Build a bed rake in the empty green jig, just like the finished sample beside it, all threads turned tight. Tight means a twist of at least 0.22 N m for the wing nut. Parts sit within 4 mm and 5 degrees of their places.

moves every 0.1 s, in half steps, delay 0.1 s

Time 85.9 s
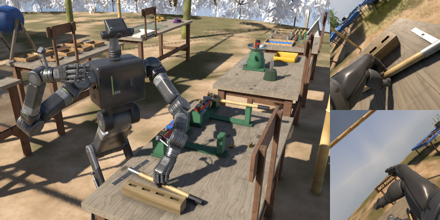C524 R419588559596501529529472408096t515488623i521606624m504606625r487607622l472604602e335664590 L488729559494600504560500580010t515471624i516435626m507457575r490460566l478461560e514674652

Lt500494498i501507498m500500499r500500499l501500499
Lt502479492i504523491m500500497r500500497l501499498
Lt504466484i507536482l501500497
Lt504462481i507538479m500500497r500500497
L500484503m500500497r500500497l500500497
L501462504t505462481m500500497r500500497
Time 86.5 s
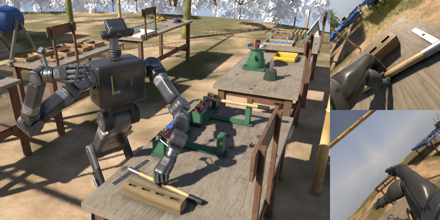C524 R419588559596501529529472408096t515488623i521606624m504606625r487607622l472604602e335664590 L488729559494600504560500580006t515468624i516438625m507457572r490460563l479461557e514674652

L504432505t505463481m500500497r500500497l501499498
L509408511m500500497r500500497l501499498
L516398521e544464511
L522398531500498500500i507538479m500500497r500499497l500500498
L532404544
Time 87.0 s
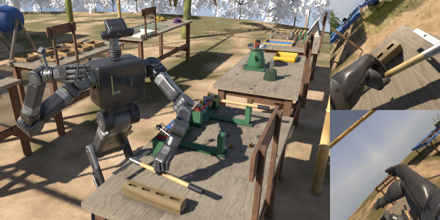C524 R419588559596501529529472408096t515488623i521606624m504606625r487607622l472604602e335664590 L490712561494600504560500580005t515467624i516438625m507456567r491460559l479460553e521669653

L540410558500496500500m500500497l500499498
L551422572500496500500
L560434580501494502500m500499498r499499499l500499499
L565448587501494502500
L566460591e558488581
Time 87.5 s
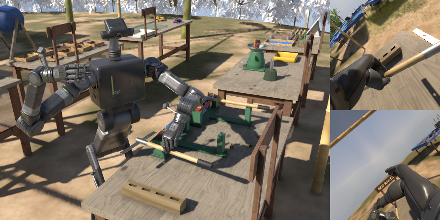C524 R419588559596501529529472408096t515488623i521606624m504606625r487607622l472604602e335664590 L500692576494600503557501582006t515467624i516438625m507456563r490459556l479459551e536664666

L567468592500496500500m500499500r500498499
L568470594503494500500
L571470594503494500500
L571470594500494500500
L570472593500494500500
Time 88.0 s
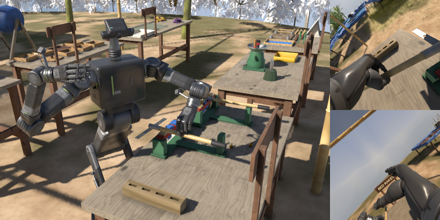C524 R419588559596501529529472408096t515488623i521606624m504606625r487607622l472604602e335664590 L517683599494600503553500585006t515467624i516438625m507455562r490457555l479458551e549661688

L568472594
L570470593501496502500
L570470593501494502500
L567480590500494500500
L561498585500496500500
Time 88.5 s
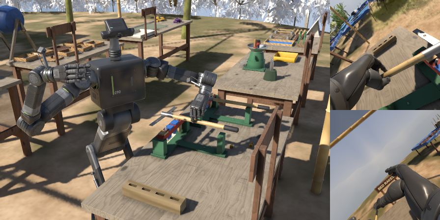C524 R419588560596501529529472408096t515488623i521606624m504606625r487607622l472604602e335664590 L534677622494600503549501587006t515467624i516438625m507455562r490457555l479458551e554657713

L547522567500496500500
L532544544
L516554521e495498532
L508548507
L501530502
